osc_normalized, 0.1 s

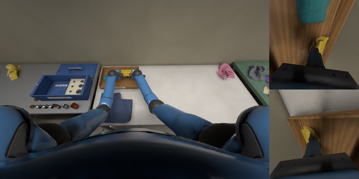R 706 22 74, 58 20 -79, -80 0 -59, 2. L 705 147 73, 59 -15 -79, 80 0 60, 2. Base. Head 0 60. Camera 97 0 826, 50 0 -87, 0 -100 0

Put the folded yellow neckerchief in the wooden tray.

[-0.028, 0.000, -0.022, 0.000, 0.011, -0.001, 1.00, -0.026, 0.000, -0.022, 0.000, 0.011, 0.000, 1.00, 0.000, 0.000, 0.000, 0.000, 0.000]
